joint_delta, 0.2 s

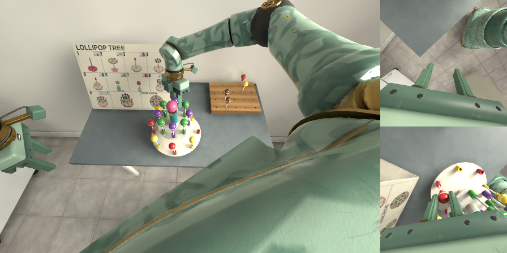R joints 88 36 -112 78 -96 79 -87, 481 -215 129, -20 15 -97, -96 -21 17, 25. L joints 103 47 -111 111 116 -88 0, 432 220 233, 0 0 -100, -100 -2 0, 48. Torso joints 397. Base. Head -33 60. Camera 103 -37 637, 42 -28 -86, -55 -83 0

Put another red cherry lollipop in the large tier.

R501497498499499504501515 B500500500 E501500
